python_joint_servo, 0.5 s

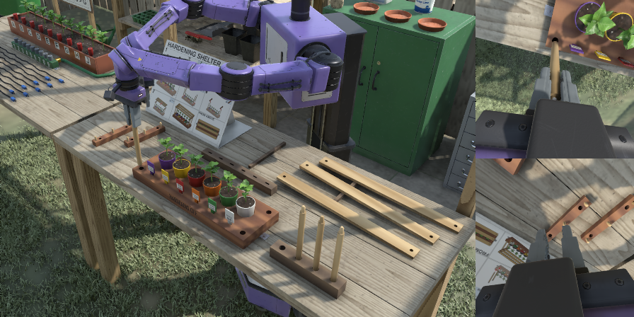R joints 104 19 72 72 -43 -98 -1, 584 -81 185, -1 0 -100, 98 -17 -1, 22. L joints 96 14 88 53 -47 -114 -67, 633 97 221, 0 1 -100, -58 82 0, 15. Torso joints 812. Base. Camera 694 1435 1008, -23 -78 -58, -96 29 -1
right.servo_j([1.806, 0.334, 1.255, 1.252, -0.755, -1.711, -0.013])
right.gripper.move(0.022)
left.servo_j([1.683, 0.238, 1.529, 0.933, -0.826, -1.989, -1.174])
left.gripper.move(0.015)
torso.move(0.812)
base.move(0.000, 0.000, 0.000)

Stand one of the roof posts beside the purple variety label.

left.servo_j([1.669, 0.247, 1.521, 0.951, -0.846, -1.959, -1.186])
left.gripper.move(0.008)
